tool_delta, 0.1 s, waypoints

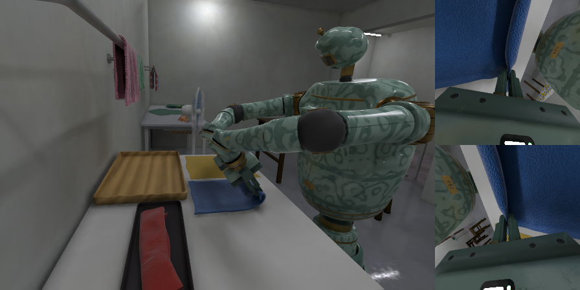R 115 344 845, 60 79 12, -77 61 -18, 6. L 150 335 692, 59 79 15, 77 -61 18, 6. Base. Camera 386, 1 26 97, 100 -6 0

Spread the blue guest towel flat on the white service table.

R499506501501500500501 L501493501499500500501 B500500500
